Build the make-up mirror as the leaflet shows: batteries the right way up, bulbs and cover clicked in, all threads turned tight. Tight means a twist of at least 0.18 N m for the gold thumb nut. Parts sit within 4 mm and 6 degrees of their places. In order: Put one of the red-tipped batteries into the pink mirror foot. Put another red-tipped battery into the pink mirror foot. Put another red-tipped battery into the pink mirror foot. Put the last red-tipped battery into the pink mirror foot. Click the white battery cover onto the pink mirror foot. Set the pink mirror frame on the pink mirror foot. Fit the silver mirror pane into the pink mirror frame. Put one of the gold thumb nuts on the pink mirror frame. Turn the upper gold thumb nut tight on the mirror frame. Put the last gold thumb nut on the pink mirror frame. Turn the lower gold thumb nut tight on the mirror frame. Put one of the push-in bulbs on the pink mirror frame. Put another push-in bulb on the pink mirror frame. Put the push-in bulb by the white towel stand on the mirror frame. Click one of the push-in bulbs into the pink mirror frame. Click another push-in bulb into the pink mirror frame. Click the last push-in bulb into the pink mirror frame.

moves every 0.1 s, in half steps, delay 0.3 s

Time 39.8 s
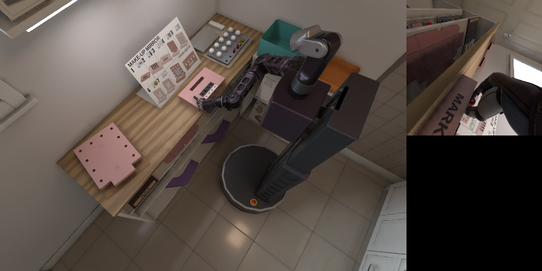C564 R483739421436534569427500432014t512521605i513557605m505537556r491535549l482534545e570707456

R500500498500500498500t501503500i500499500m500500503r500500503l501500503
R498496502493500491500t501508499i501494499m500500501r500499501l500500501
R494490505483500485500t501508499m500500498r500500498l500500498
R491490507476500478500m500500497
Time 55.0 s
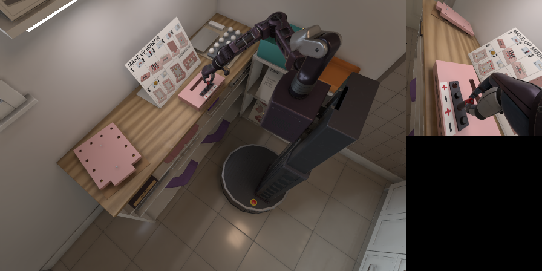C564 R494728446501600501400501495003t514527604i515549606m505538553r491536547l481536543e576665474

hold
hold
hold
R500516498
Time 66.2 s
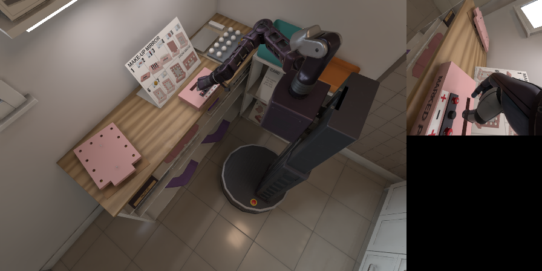C564 R486727434479587545408499461015t513519605i512558605m505536562r492533555l482533550e561668470

Rt500499501i500502501m500501502
Rt500491502i500511502m499502514
Rt500480502i502519502m498512531
Rt501473499i505524499m497541539
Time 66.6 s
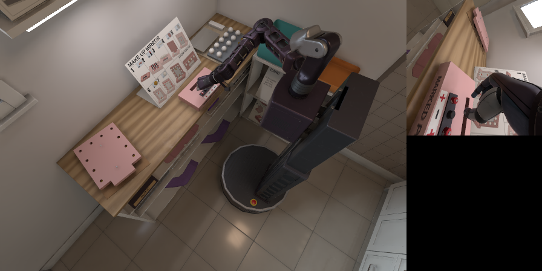C564 R486727434479587545408499461014t512521604i512558605m506536562r492533555l482533550e561668470

Rt501478497i505519497m499550527
Ri505511497m502534510
Rm503518500
Ri502504499
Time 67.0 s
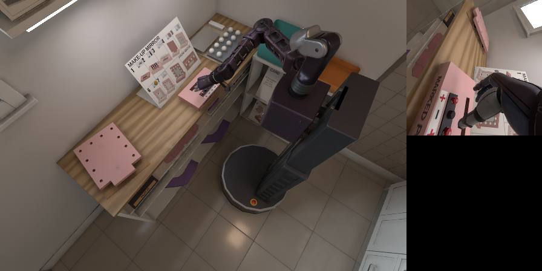C564 R486727434479587545408499461070t513495605i517583606m503571605r492533555l482533550e561668470

Rt500501501i501500500m500498500
R500496498t500511501i501489500m500488500
R500492498m500488500
R500492498t500511500i500490499m500489500
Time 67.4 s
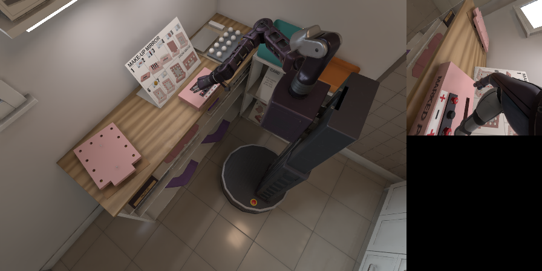C564 R486727434479587545408499461081t513490603i520587605m505587605r492533555l482533550e561668470

Rt500507499i500497499m500495500
Rt500505499i500497500m500497500
Rt500502500i500496500m500496500
Rt500502500i500499500m500499500
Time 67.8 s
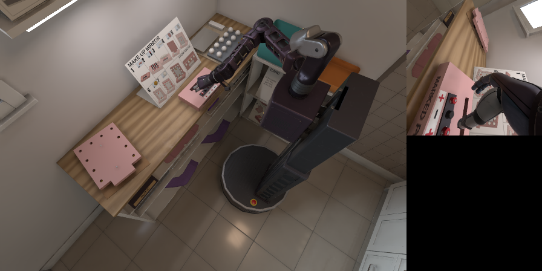C564 R486726434479587545408499461057t513503605i520573605m505573605r492533555l482533550e562668470

Rt500504500i500498500m500498500 B503496502
Rt500501500i500501500m500501500 B509486508
B517474515
B525464520
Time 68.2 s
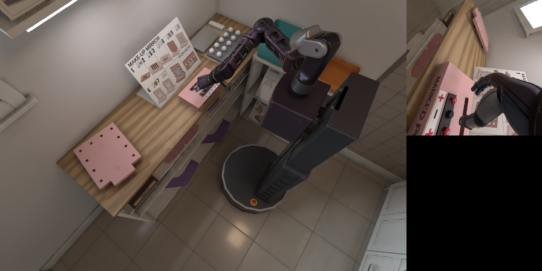C564 R486726434479587545408499461052t513507605i520571605m505571605r492533555l482533550e561668470

B531456525
R498502504 B534453527
B534452528
B532455526
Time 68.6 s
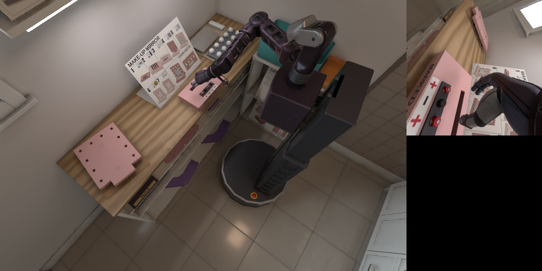C564 R481726447477587544410499456052t513507605i520571605m505571605r492533555l482533550e554668487

B527461522
B521470518
B513481511
hold
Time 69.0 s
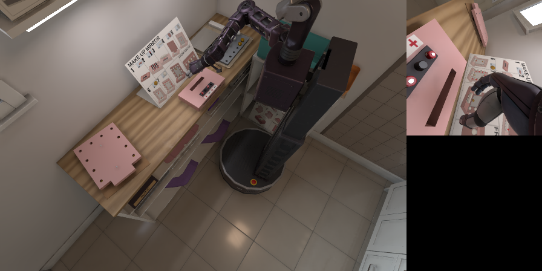C564 R473726463473587542414499449052t513507605i520571605m505571605r492533555l482533550e543668508

hold
hold
hold
hold
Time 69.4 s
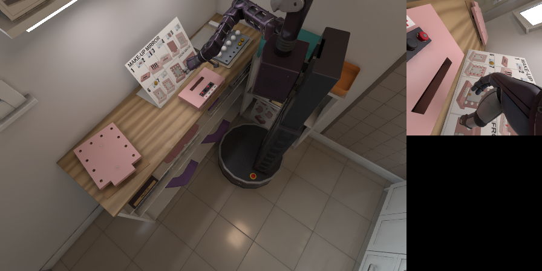C564 R471726466473587541415499447052t513507605i520571605m505571605r492533555l482533550e539668513

hold
hold
R502498500500502500500
R506500519498512506500
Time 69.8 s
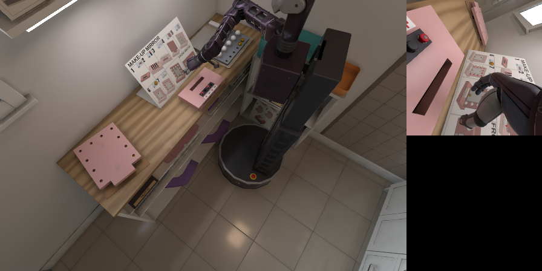C564 R471726466473587541415499447052t513507605i520571605m505571605r492533555l482533550e540668513

R513500539495524510500
R520500554493532511500
R519500556493536513500
R519500556493536513500
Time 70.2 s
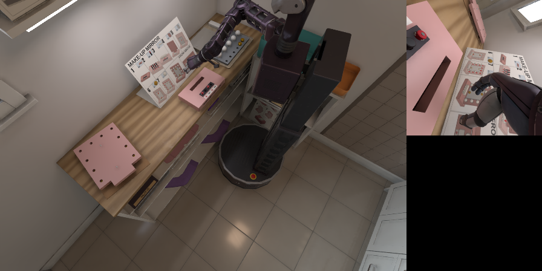C564 R472726471473587542411495455052t513507605i520571605m505571605r492533555l482533550e543669515

R517500556493536513500
R519500560493536513500e537508511
R519500560493536513500e535504511
R519500558495536514500
